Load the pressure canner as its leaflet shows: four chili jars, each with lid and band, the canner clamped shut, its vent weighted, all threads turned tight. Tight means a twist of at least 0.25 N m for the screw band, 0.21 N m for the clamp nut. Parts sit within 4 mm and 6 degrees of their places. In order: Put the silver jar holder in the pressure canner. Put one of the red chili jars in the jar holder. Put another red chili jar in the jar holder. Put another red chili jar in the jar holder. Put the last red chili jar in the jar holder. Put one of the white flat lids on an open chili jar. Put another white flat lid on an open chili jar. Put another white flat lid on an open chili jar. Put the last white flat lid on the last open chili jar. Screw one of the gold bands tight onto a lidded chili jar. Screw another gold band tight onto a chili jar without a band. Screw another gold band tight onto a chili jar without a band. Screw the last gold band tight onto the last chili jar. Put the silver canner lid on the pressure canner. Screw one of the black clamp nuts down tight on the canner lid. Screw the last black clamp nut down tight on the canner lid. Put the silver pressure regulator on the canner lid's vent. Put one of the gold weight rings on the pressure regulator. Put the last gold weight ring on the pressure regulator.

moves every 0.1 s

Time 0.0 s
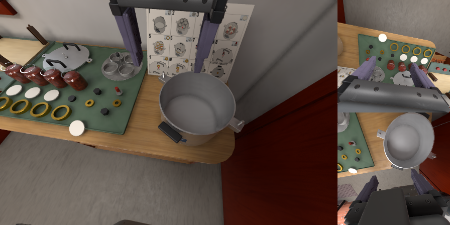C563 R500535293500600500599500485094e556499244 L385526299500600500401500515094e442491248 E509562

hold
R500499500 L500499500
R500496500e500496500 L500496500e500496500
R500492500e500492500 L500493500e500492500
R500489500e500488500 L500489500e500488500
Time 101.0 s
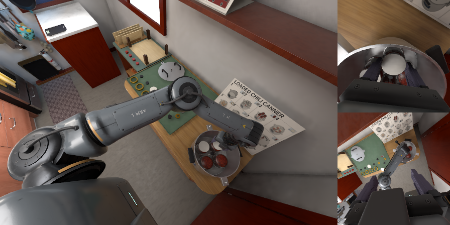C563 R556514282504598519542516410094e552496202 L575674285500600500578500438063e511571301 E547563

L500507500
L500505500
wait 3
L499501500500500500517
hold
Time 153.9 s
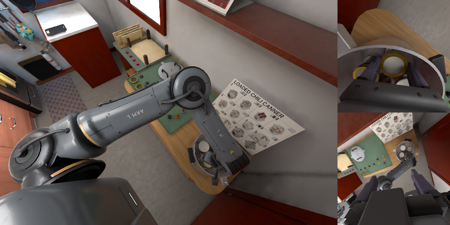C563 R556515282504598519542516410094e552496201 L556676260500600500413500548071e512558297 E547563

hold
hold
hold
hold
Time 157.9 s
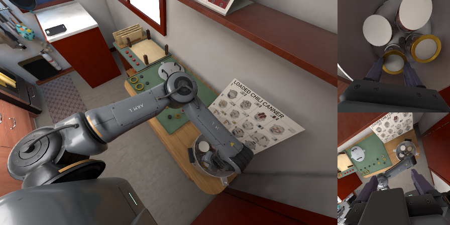C563 R556515282505598519542516410094e552496201 L556673260500600500583500445055e508572305 E547563

L498510500500550500500e503496496
L498512500500553500500e503494494
L497514500500554500500
L496515500500554500500
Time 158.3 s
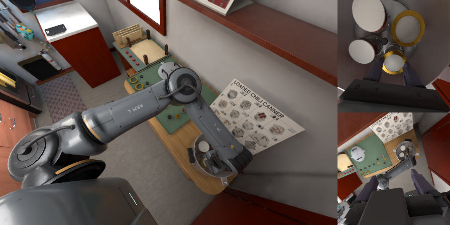C563 R556514282505598519542516410094e551496201 L556673260500600500520500402055e509566303 E547563

L496517500500554500500
L495518500500554500500
L495519499500554500500e504503493
L495519499500554501500e502512499
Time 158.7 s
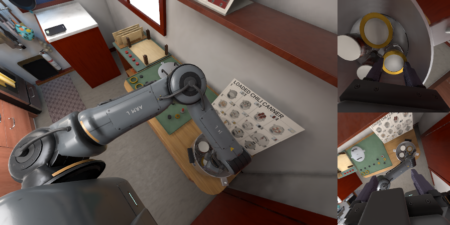C563 R556514282505598519542516410094e551496201 L556673260500600500443500418055e510560300 E547563

L495518499500553500500e502511498
L498501499500482500500e500499500
hold
R500500500
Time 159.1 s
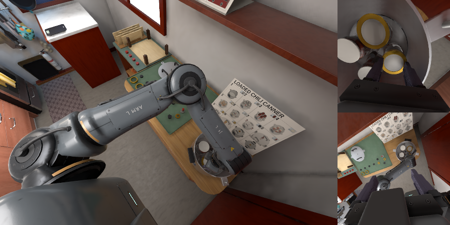C563 R556514282504598519542516410094e552496201 L556673260500600500447500415055e511560300 E547563

R500500500 L500501499
hold
L500500499500498500500
L500498499500493500500
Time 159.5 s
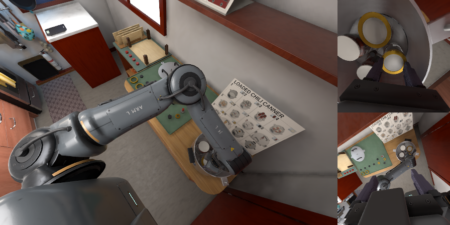C563 R556515282504598519542516410094e552496201 L556673260500600500450500413055e511560300 E547563

L501496499500484500500
L501498500500473500500
L501500500500467500500
L500501500500465500500
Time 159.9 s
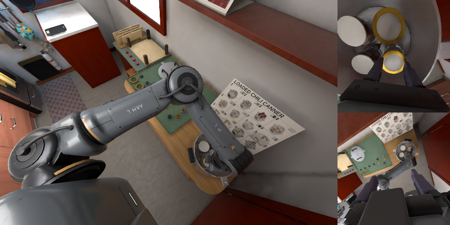C563 R556515282504598519542516410094e552496201 L556672260500600500490500400055e510564302 E547563

L501500500500469500500
L501500500500476500500
L500502500500485500500
L499506500500494500500
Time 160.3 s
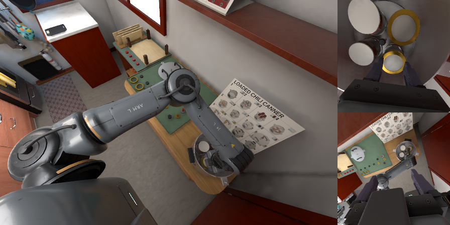C563 R556515282504598519542516410094e551496201 L556673260500600500522500402055e509568304 E547563

L499508500500503500500
L499507500500514500500e502496495
L498510500500527500500
L497514500500540500500
